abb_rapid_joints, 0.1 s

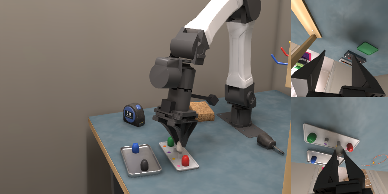R joints 28 5 115 46 91 0, 330 -158 50, 23 11 -97, -47 88 -1, 19. L joints -31 -25 123 63 77 -13, 242 378 127, 38 -2 -92, -26 96 -13, 75. Camera 706 667 501, -30 -89 -34, -94 33 -2
T_ROB_R: MoveAbsJ [28.1,5.2,114.6,45.6,90.6,-0.3], vmax, fine, tool0;
T_ROB_R: g_MoveTo 18.7;
T_ROB_L: MoveAbsJ [-31.3,-25.4,123.2,63.2,77.5,-12.8], vmax, fine, tool0;
T_ROB_L: g_MoveTo 75.0;

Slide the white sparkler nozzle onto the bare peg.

T_ROB_R: MoveAbsJ [28.3,5.3,115.0,45.3,90.8,-0.7], vmax, fine, tool0;
T_ROB_R: g_MoveTo 8.7;
